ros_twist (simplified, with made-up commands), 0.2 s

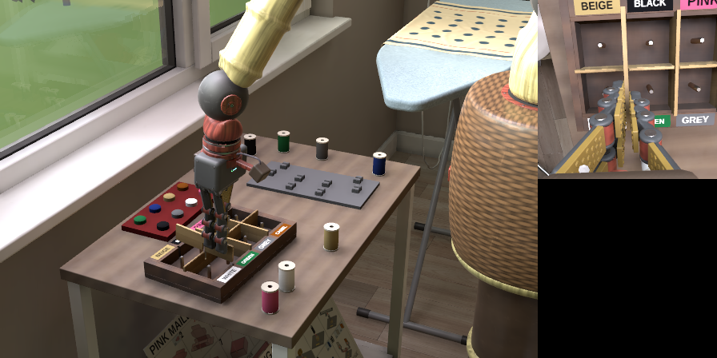R 523 404 820, 8 -1 -100, -10 -99 0, 3. Camera -85 1468 1541, 39 -81 -44, -90 -43 -1

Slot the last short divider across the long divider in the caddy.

twist: {linear: {x: -0.002, y: 0.000, z: -0.040}, angular: {x: 0.00, y: 0.00, z: 0.00}}
gripper: {position: 0.000}
